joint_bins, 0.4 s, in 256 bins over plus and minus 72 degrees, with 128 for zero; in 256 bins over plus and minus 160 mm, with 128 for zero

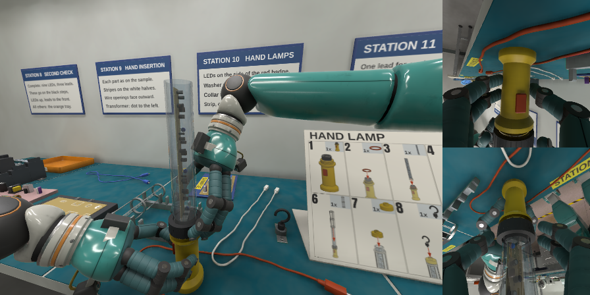R joints 80 28 -60 76 102 -85 -160, 434 51 120, -34 39 -86, -76 -65 1, 60, tips 0 -39 146, 12 38 147, -12 38 147. L joints 58 65 -79 111 -39 7 10, 430 62 52, 29 -85 -44, 95 32 0, 32, tips 0 24 145, 12 -24 146, -12 -24 146. Torso joints 477. Base. Camera 201 -1 284, 98 -1 -20, -1 -100 0

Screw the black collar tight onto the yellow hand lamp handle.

128 128 128 129 127 129 129 103 128 132 128 128 124 128 128 124 128 128 128 128 128 128 128 128 34 128 128 128 128 128 128 128 128 128 128 128 128 128
